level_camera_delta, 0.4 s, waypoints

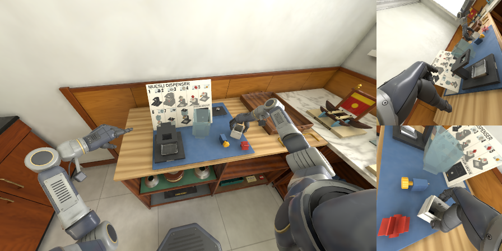R 312 581 535, 0 100 -1, -88 1 48, 53, tips 15 14 124, 24 82 125, 7 82 126, -10 40 60, -21 40 55. L -297 442 356, 22 76 61, -70 56 -45, 69, tips 15 10 124, 15 -103 125, 6 -44 74, -10 -40 66, -21 -39 59. Base. Camera 653, 0 71 70, 100 0 0

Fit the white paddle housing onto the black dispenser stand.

R467438488500503499486t501523496i499488499m500487497r500501497l500500498 L500500500500500500499t500500501i500500500m500500500r500500500l500500500 B500500500
